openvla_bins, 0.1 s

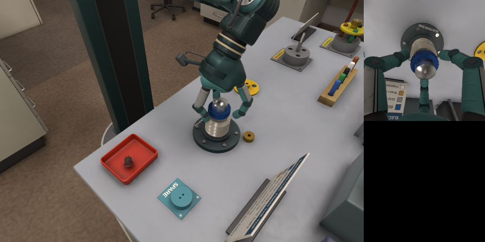R 91 -31 584, 8 63 77, 82 -48 31, 64, tips 0 -40 153, 35 20 152, -35 20 153. Base. Camera 516, -2 -67 -74

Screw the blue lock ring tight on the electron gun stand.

128 128 128 127 101 97 109 128 128 128 128 128 128 128 128 128 128 128 128
